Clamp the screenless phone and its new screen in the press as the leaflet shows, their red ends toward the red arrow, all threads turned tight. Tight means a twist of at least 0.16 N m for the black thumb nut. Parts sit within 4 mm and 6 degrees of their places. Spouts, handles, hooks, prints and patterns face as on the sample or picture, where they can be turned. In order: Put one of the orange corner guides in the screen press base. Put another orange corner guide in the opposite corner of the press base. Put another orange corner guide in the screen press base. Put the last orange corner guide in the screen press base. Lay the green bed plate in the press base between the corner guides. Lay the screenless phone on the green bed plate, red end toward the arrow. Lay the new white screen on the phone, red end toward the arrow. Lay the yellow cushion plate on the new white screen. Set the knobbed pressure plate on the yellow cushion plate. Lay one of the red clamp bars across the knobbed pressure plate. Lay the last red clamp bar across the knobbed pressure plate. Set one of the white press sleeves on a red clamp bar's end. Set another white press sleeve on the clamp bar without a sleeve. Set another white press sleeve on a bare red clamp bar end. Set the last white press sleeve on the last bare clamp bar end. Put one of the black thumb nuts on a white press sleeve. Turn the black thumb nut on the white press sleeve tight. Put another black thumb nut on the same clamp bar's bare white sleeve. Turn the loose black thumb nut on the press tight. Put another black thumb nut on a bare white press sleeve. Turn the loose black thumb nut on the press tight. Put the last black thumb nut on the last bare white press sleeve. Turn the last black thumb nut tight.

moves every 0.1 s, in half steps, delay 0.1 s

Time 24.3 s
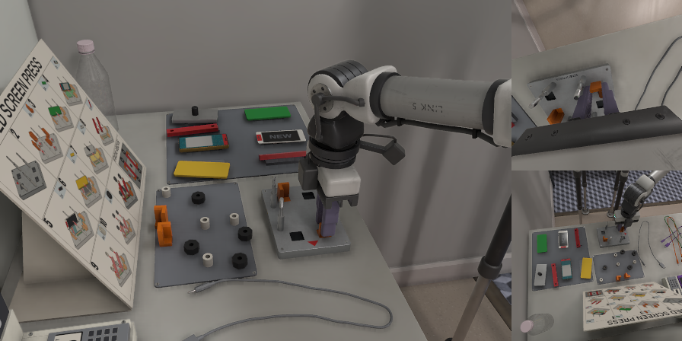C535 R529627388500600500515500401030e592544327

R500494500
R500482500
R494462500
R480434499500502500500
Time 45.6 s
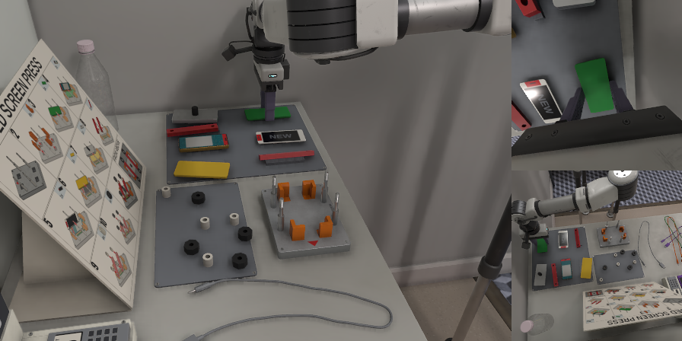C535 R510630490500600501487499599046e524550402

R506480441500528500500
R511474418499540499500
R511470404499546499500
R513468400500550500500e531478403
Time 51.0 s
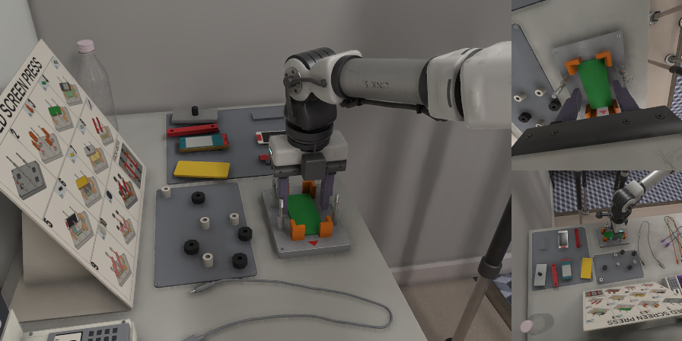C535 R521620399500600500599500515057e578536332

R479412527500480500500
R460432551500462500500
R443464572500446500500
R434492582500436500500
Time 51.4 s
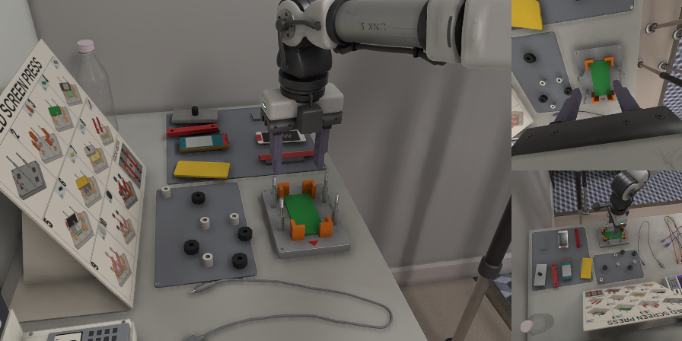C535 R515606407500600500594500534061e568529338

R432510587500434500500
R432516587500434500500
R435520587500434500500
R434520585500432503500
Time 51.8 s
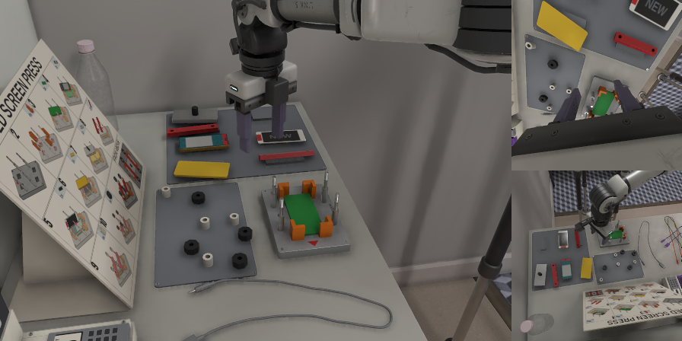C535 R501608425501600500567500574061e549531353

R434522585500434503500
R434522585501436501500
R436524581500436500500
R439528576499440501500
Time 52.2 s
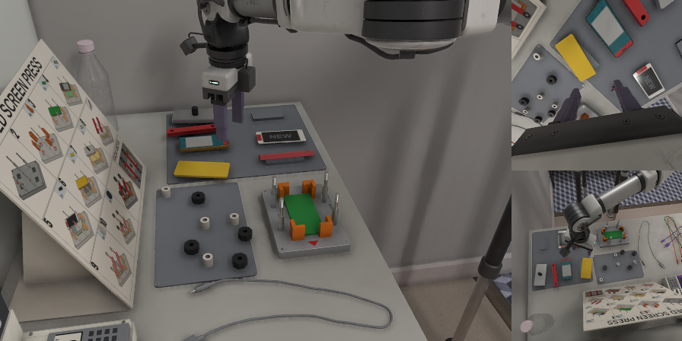C535 R487613443500600500525500597061e535535371

R446534569500446503500
R457536557501456501500
R471536534501472501500
R485532516501486501500
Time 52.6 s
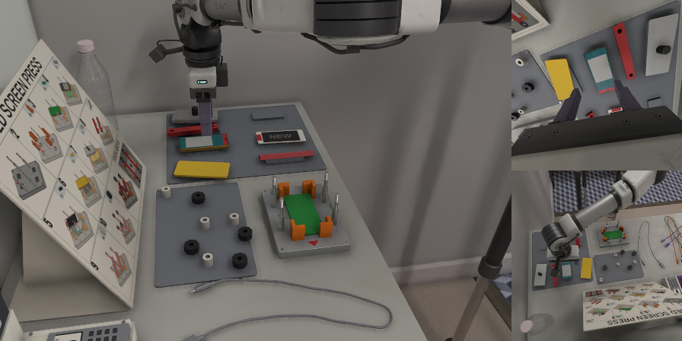C535 R477620456501600500489500599061e528541386

R494520505
R499510501
R500504500499500501500
hold
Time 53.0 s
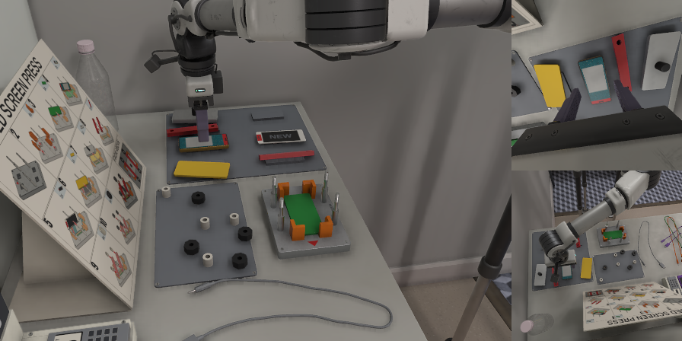C535 R475623458500600500485500599061e528542387

R500500500500500500500
hold
hold
R501508499
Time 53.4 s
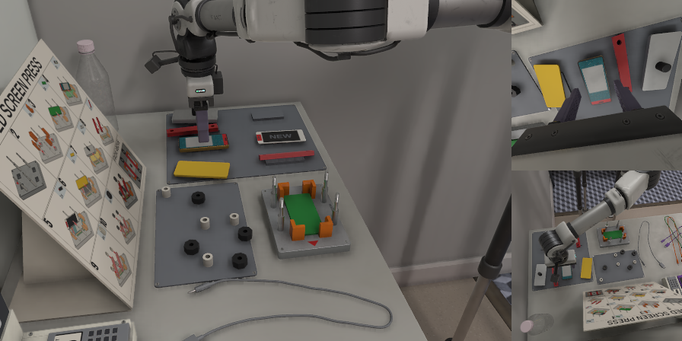C535 R475624458500600500485500599061e528542387

R500518497
R499524499
R500526500
R501522501
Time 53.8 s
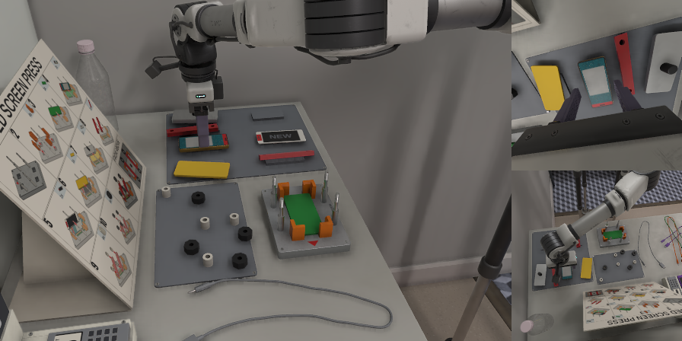C535 R475627457500600500485500599061e528545387

R500516500
R500508500
hold
hold
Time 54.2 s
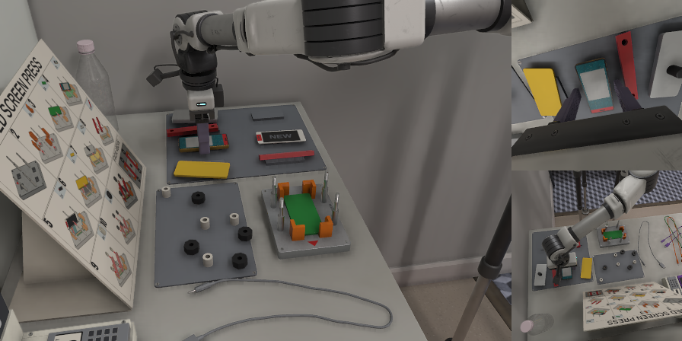C535 R475630457500600500485500599061e528546387

R500500500500500500480
hold
hold
hold
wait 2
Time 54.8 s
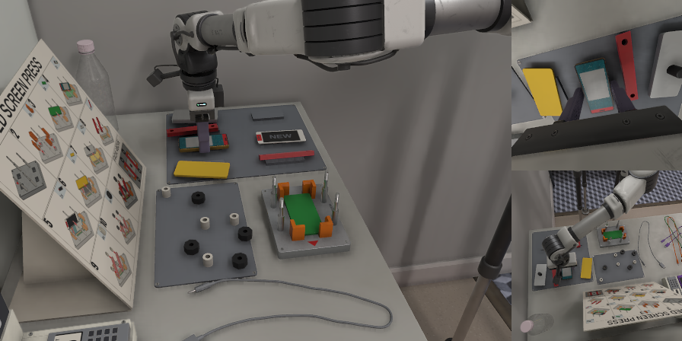C535 R475630457500600500485500599047e528546387

hold
R500500500500500500492
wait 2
R506486492500506500500
R514472480500514500500
R531460457500532500500e520476445
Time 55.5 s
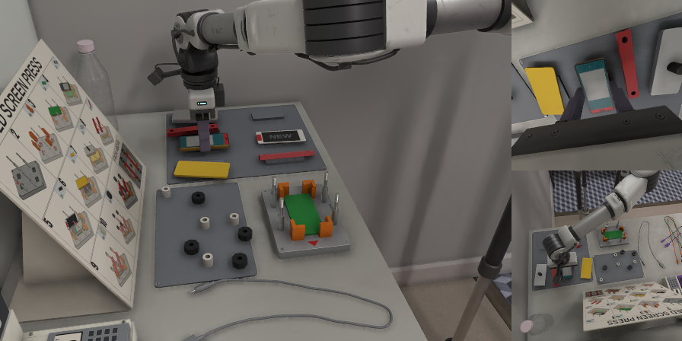C535 R477627456500600500490500600046e528544385

R549456435500550500500e535470419
R561454422500560500500e545470406
R567460416500564497500e554466407
R566462415500566497500e558468414
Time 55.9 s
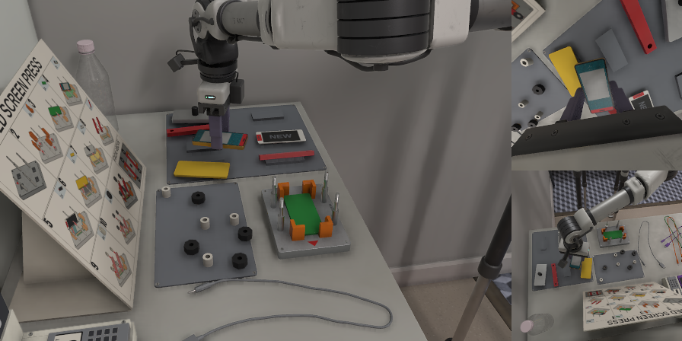C535 R489618440499600500531500595046e538537366

R568466413499566499500
R568464413499566499500
R568466413499566499500
R566468415500566497500
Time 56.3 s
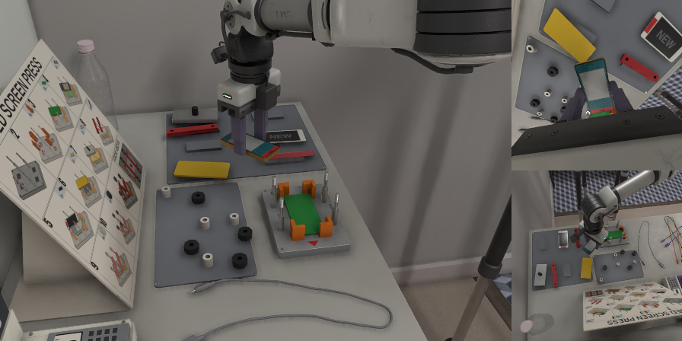C535 R505610420499600500576501565046e553531349

R566472415500566497500
R563482417500564500500
R560498423500560500500
R548526439499548499500
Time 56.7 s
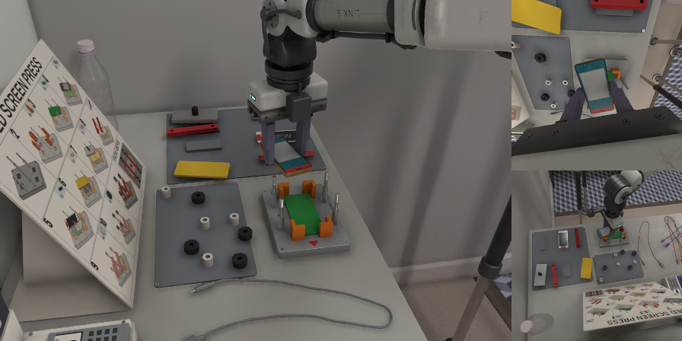C535 R517607405499600500595501530046e573528336

R534548457499534499500
R517554477500518500500
R506544492
R500528500
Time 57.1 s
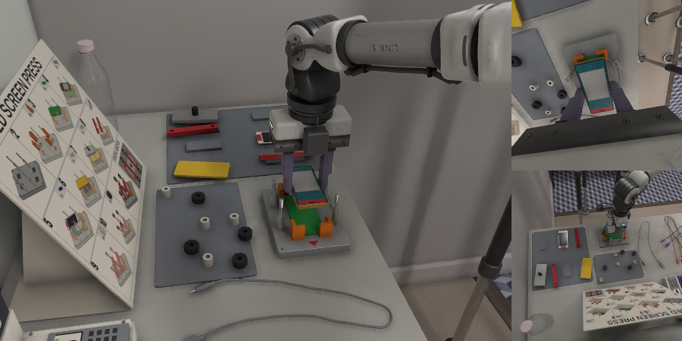C535 R521617399500600500599500514046e578532333

R499512501
R500504500
hold
hold
R500500500
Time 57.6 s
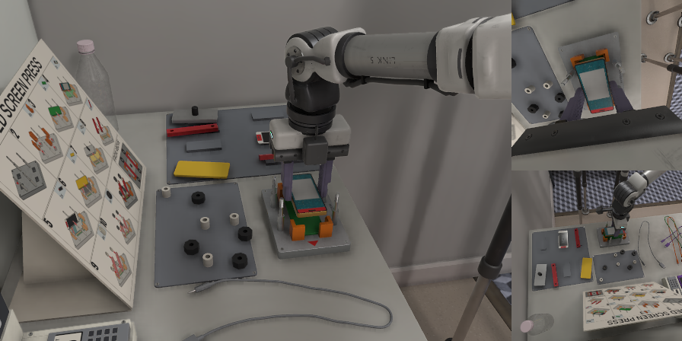C535 R521619399499600500599501515046e578533333

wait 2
R500512500
R499524501
R499532501
R500534500
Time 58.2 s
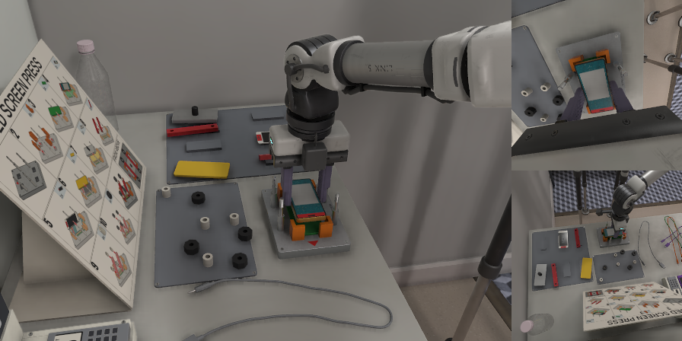C535 R521624399500600500599500515046e577536333

R500528500
R500518500
R500508500
hold
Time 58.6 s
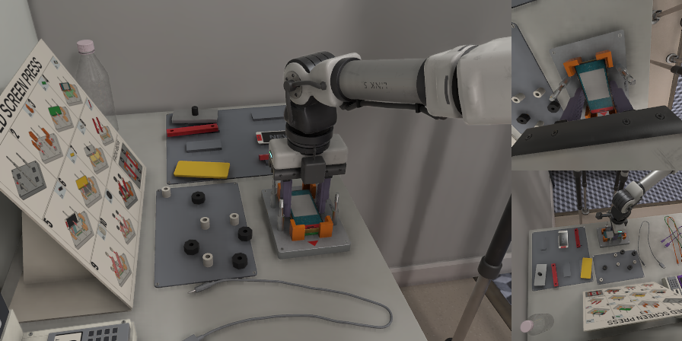C535 R521628399500600500599500515046e576538333

hold
R500500500
hold
hold
hold
R500500500500500500511
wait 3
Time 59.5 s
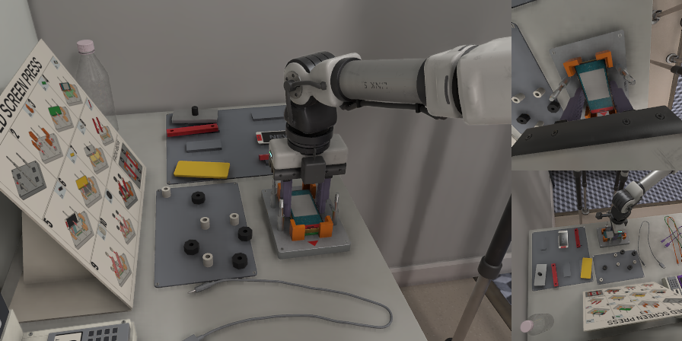C535 R521628399500600500599500515057e576538333

hold
hold
R500494500
R500480500
R500456500
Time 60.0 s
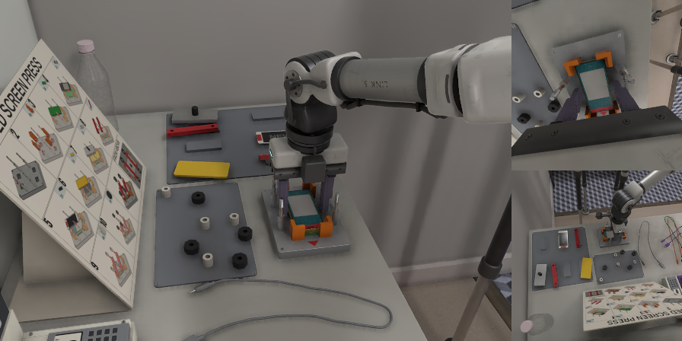C535 R521626399499600500599501515057e576537333

R500426503500502500500
R499412517500512500496
R497422551500536497500
R492448582500560497500
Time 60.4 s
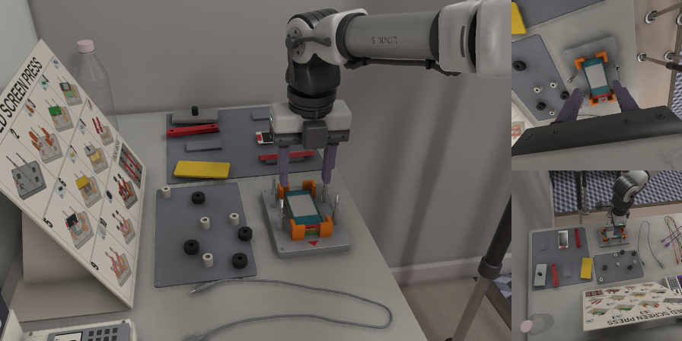C535 R521610404500600500600500503057e575528335

R490478603500572500500
R491500610500578500500
R492514611500580500500
R492520611500578500500
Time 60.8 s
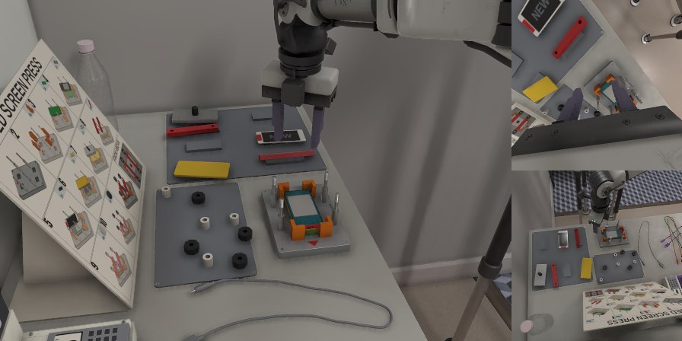C535 R519608426500600500586500449053e557529347

R492522611500578500500
R492522609501576499500
R491526604503574500500
R491532596501568501500
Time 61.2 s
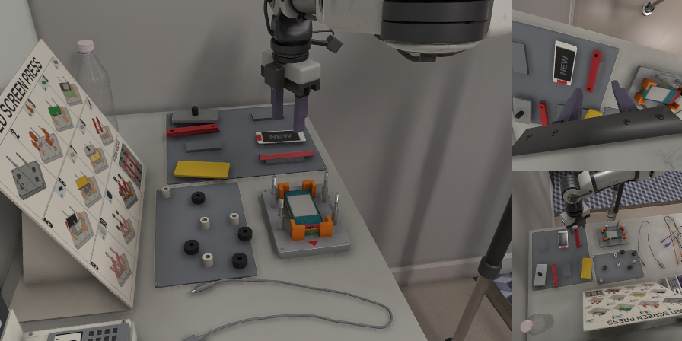C535 R517614452500600500540500408053e540534364

R492540585501562501500
R496544568500548500500
R496542541500528500500
R497536518500512500500
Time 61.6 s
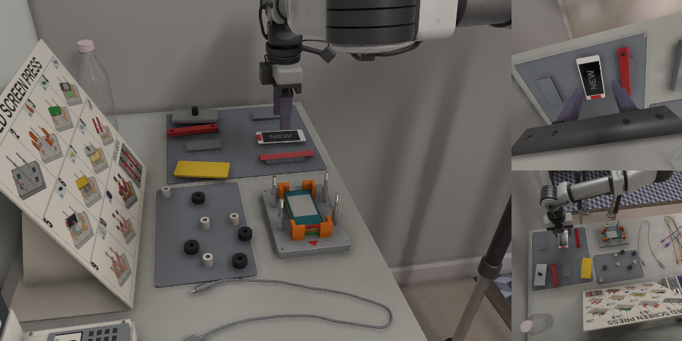C535 R516622464500600499512499401053e531540378

R498522504501504501500
R500510500
hold
hold
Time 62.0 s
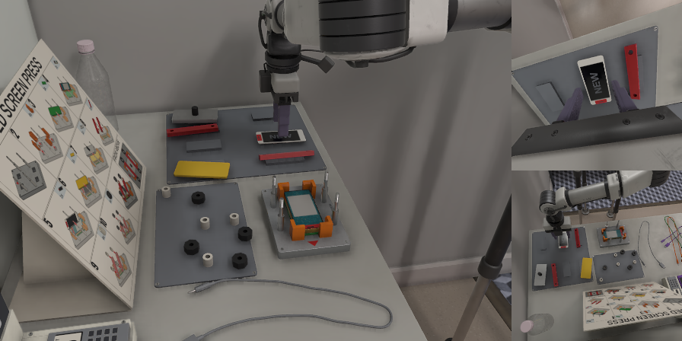C535 R515625464500600500510500401053e531541378

R500500500
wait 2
R501514501
R501526501e499522501
R501528501
R500522500500502500500
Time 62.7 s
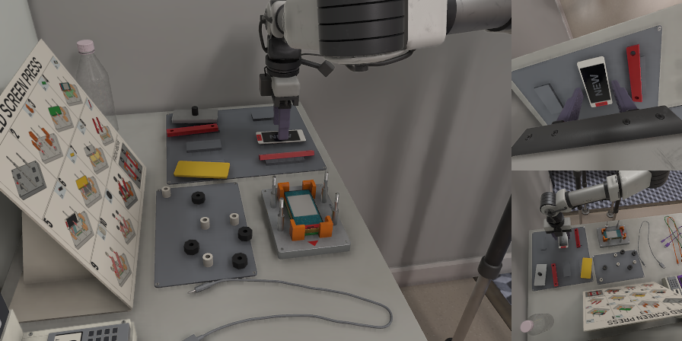C535 R516628465500600500510500401053e531545379

R500514500
hold
hold
R500498500500500500490
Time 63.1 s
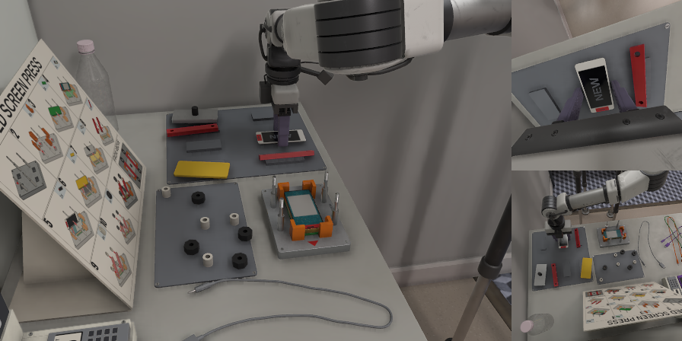C535 R516631465500600500509500400053e531546379

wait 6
R500500500500500500495
hold
hold
R502488493500494500500
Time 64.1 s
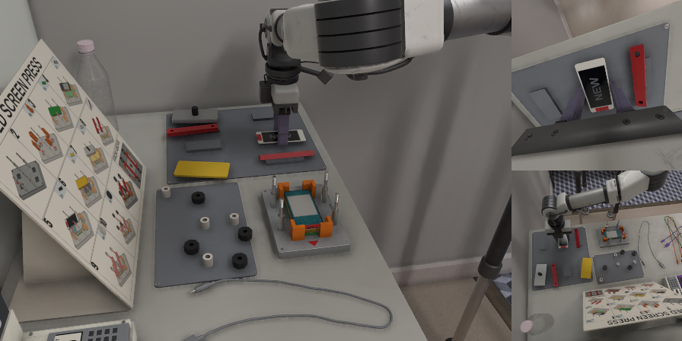C535 R516631465500600500509500400047e531546379

R501476480500486500500
R503462455500468500500
R504456429500450500500
R507454411500438500500
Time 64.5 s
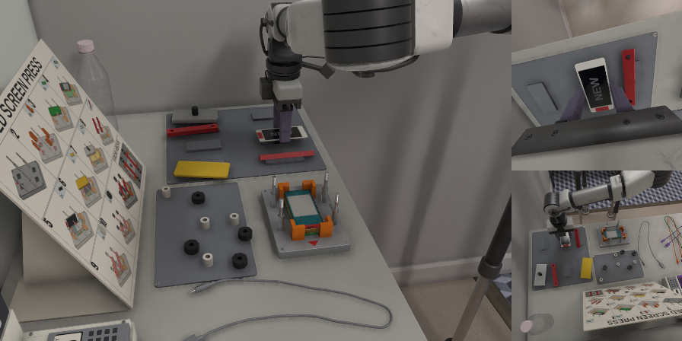C535 R516625458500600500526500403046e535541370

R509458404499434499500
R507462403499432499500
R507466403500430500500
R509466401500430500500
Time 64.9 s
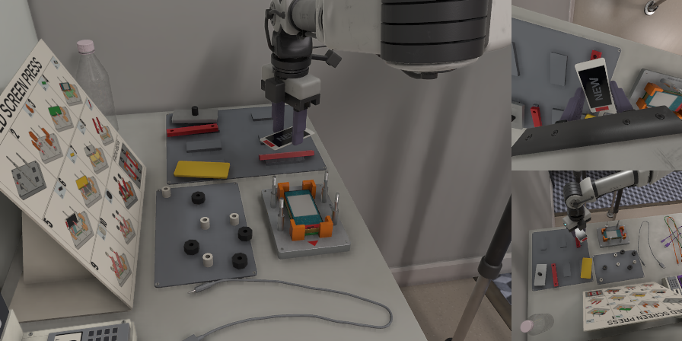C535 R518616438500600500569500427046e549534353

R509466401500430500500
R507468403500430500500e583480437
R507474406500432500500
R507486406499434499500
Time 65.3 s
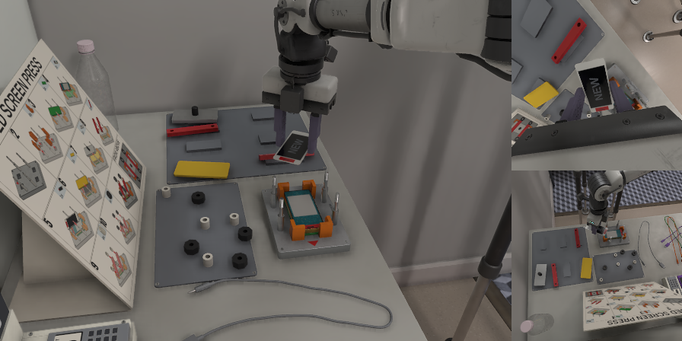C535 R520609417499600500596501471046e567529339

R507502414499438499500
R505528434500452500500
R503550458500470500500
R500552479500486500500
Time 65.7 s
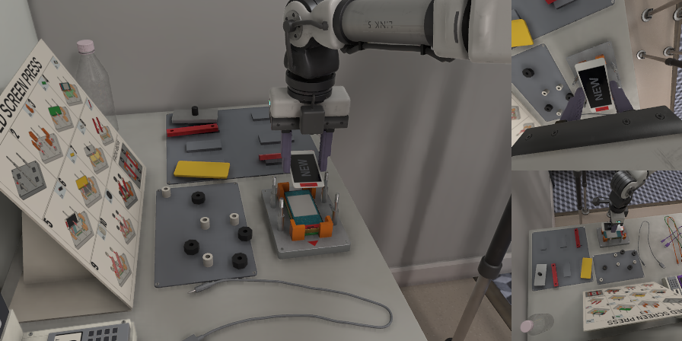C535 R521613400500600500599500512046e578531333

R499540493
R501524499
R501512501500500500500
hold
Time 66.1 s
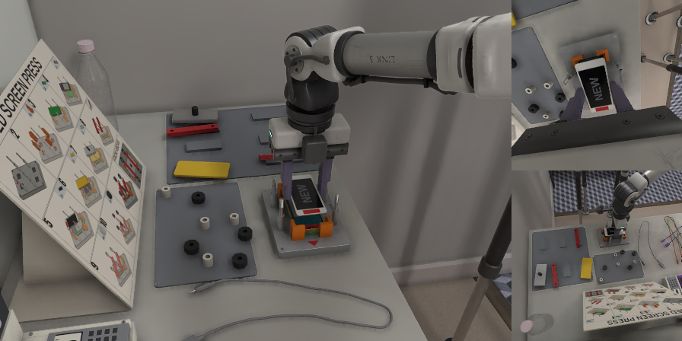C535 R521619399500600500599500514046e578534333

R500502500
hold
hold
hold
R500508500
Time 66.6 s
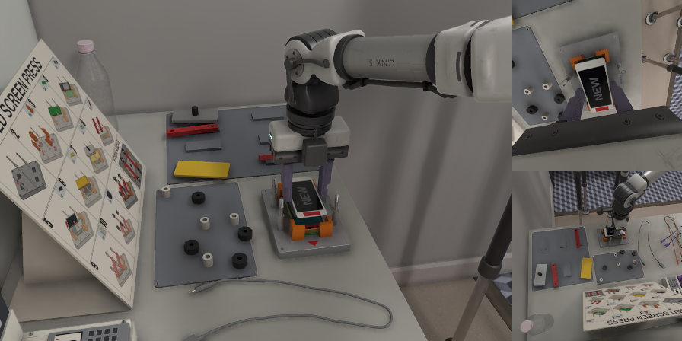C535 R521620399500600500599500515046e578534333

R500518500
R500524500
R500526500
R500522500
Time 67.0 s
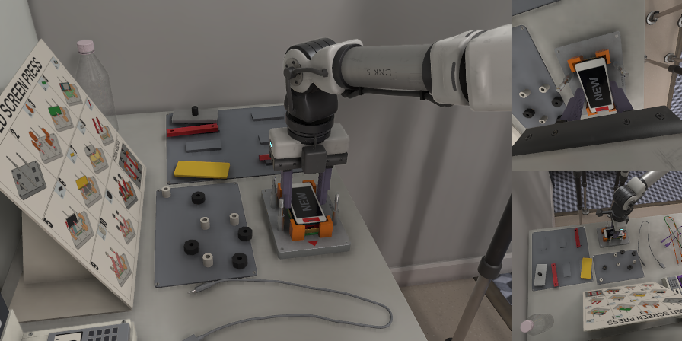C535 R521624399500600500599500514046e577536333

R499516499
R499512499
R500512500
hold
